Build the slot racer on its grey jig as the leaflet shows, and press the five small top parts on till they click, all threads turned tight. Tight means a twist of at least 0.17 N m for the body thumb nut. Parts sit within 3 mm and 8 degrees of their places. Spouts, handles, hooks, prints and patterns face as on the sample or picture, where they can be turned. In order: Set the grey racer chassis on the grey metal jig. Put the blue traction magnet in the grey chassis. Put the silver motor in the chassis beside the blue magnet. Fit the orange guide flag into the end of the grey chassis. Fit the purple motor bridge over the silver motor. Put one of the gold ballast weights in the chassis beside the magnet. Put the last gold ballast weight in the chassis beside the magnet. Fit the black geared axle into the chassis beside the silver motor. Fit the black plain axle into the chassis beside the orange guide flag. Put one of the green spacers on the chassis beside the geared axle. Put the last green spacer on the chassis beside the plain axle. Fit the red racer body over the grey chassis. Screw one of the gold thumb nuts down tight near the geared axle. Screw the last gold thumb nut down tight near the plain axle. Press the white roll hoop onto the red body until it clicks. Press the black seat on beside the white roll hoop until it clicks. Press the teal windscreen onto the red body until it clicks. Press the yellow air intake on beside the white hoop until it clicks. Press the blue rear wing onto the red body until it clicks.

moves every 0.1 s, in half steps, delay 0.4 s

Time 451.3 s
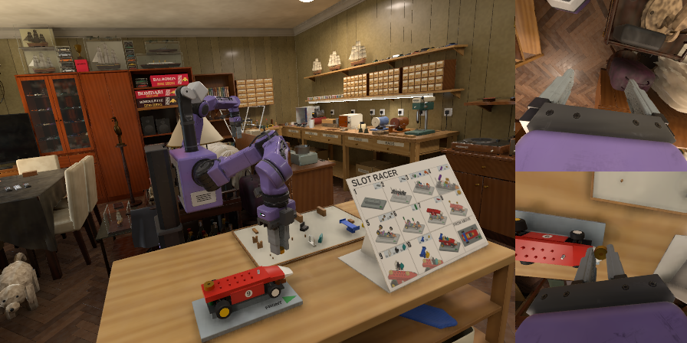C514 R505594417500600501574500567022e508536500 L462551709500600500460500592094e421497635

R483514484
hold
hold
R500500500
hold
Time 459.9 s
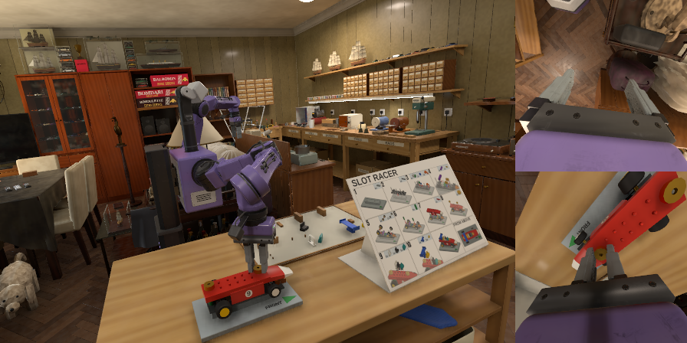C514 R493598404500600500403500526022e505543487 L462551709500600500460500592094e422497635

R500502500500628500500
R500502500500628500500e498496501
R501502502500628500500
R501502502500628500500e498496501
R500500500500628500500
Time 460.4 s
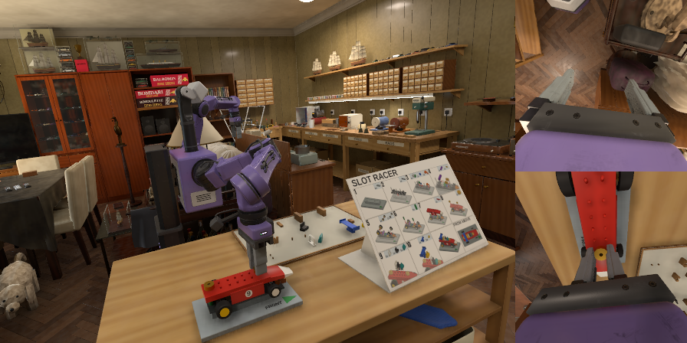C514 R493598404500600500463500593022e504541487 L462551709500600500460500592094e422497635

R500500500500628500500e497496499
R500500500500628500500
R500500500500628500500e500498500
R501500502500628500500
R501500502500628500500e500498500
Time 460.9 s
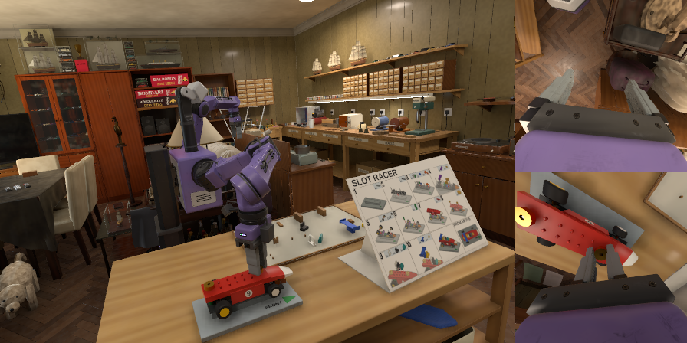C514 R493598404500600500558500581022e503539487 L462551709500600500460500592094e422497635

R501500502500628500500
R501500502500626500500e498498501
R500500500500626500500
R500500500500628500500e498498501
R500500500500628500500
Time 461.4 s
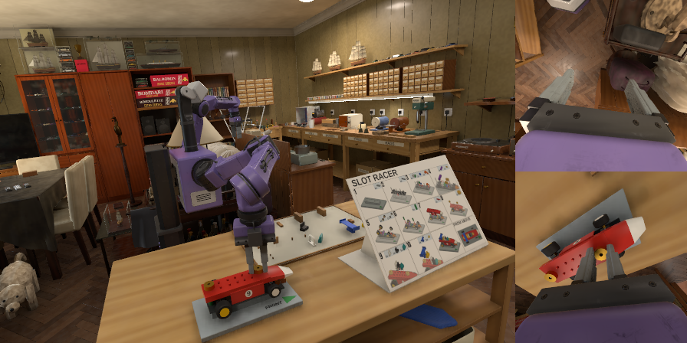C514 R493598404500600501600500495022e502538487 L462551709500600500460500592094e422497635

R500500500500628500500e501498502
R501500502500628500500
R501500502500628500500e501500502
R501500502500628500500
R500500500500628500500e501500502
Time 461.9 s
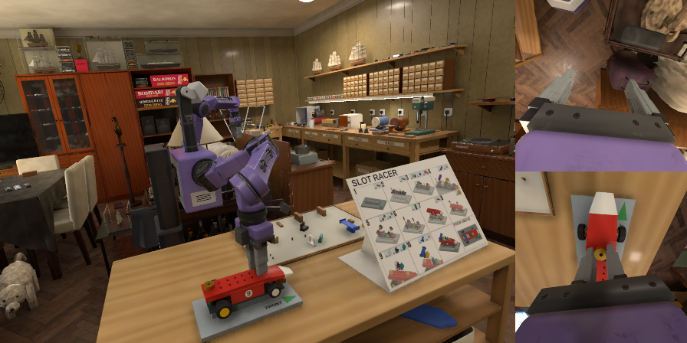C514 R493598404500600500551500414022e502537487 L462551709500600500460500592094e422497635

R500500500500624500500
R500500500500602500500
R500500500500576500500e501502502
R500500500500544500500
hold
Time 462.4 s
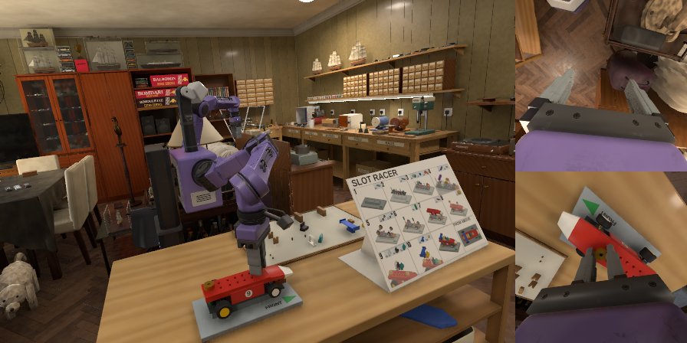C514 R493598404500600500455500411022e502536488 L462551709500600500460500592094e422497635

hold
hold
R500500500500500500510
hold
hold
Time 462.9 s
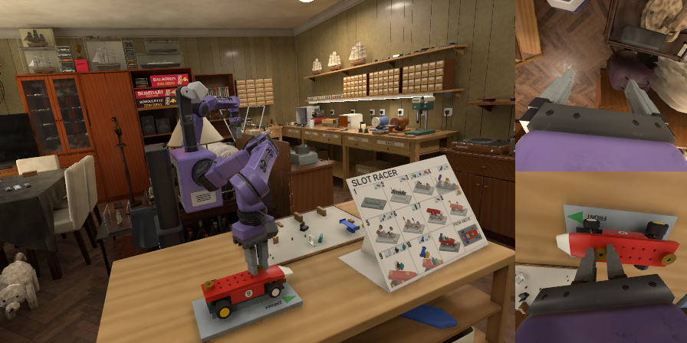C514 R493598404500600500421500439022e502537488 L462551709500600500460500592094e422497635

hold
R500500500500496500500
R500498500500484500500
R500498500500464500500
R500498500500430500500
R501500502500398500500e503502501
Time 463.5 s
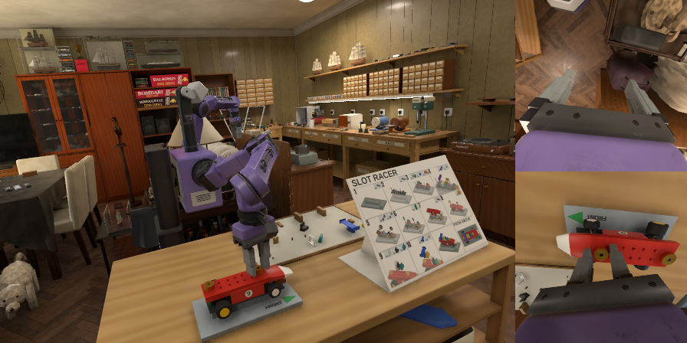C514 R493598404500600500421500439032e502537488 L462551709500600500460500592094e422497635

R501500502500380500500
R498500501500374500500e503506501
R498500501500372500500
R498500501500372500500e502506499
R500498500500372500500
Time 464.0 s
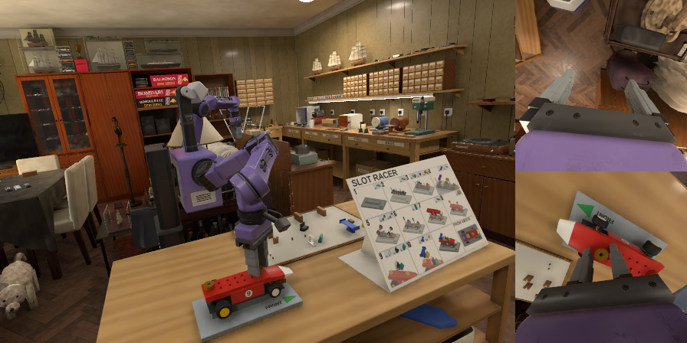C514 R493598404500600500458500409032e501536488 L462551709500600500460500592094e422497635

R500500500500372500500e502504499
R500500500500372500500
R500500500500374500500e504506498
R500500500500374500500
R500500500500372500500e504508498
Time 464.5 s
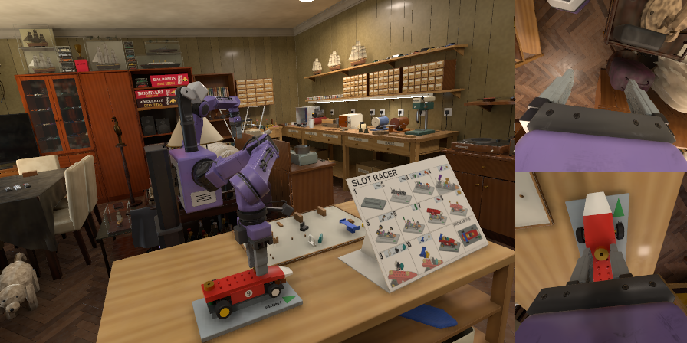C514 R493598404500600500553500415032e502537488 L462551709500600500460500592094e422497635

R500500500500372500500
R500500500500372500500e502508499
R498498501500372500500
R498500501500372500500e504508500
R500498500500372500500
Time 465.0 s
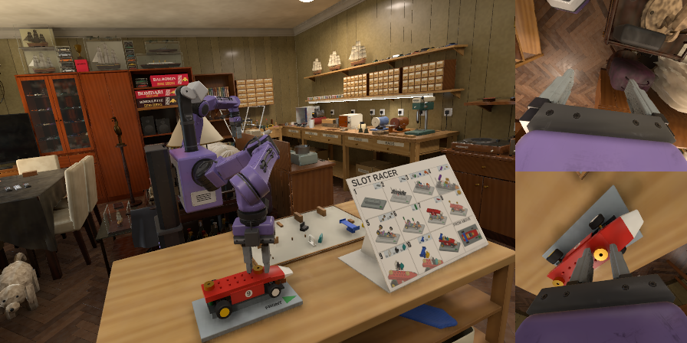C514 R493598404500600500600500498032e502538487 L462551709500600500460500592094e422497635

R500500500501372502500e504510500
R500500500500372500500
R500500500500374500500e505510502
R500500500500374500500
R498500501498372501500
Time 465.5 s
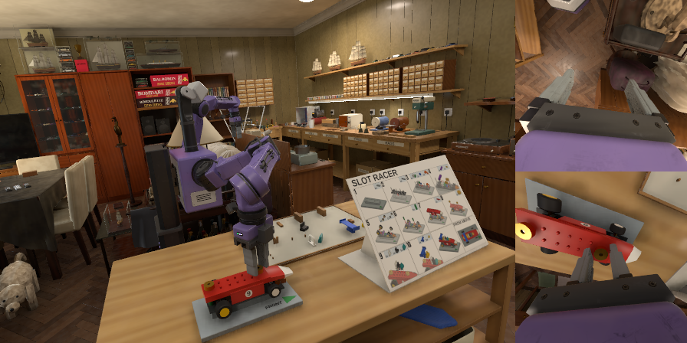C514 R493598404500600500556500583032e503539487 L462551709500600500460500592094e422497635

R500500500500372500500e505510502
R500500500500372500500
R500500500500372500500
R500500500500376500500e504510500
R500498500500398500500
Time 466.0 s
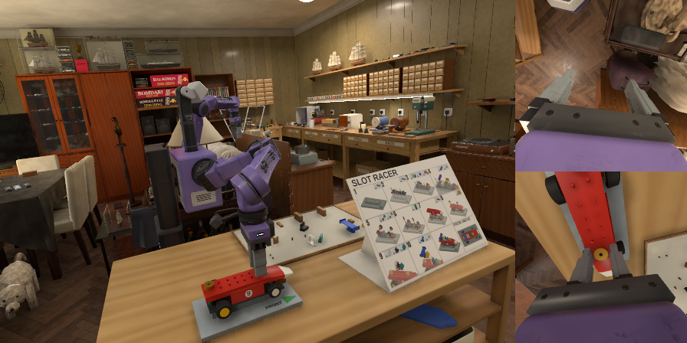C514 R493598404499600500461500592032e504540487 L462551709500600500460500592094e422497635

R498498501500424500500
R500500500500458500500
R500500500500482500500
hold
R500500500500500500486
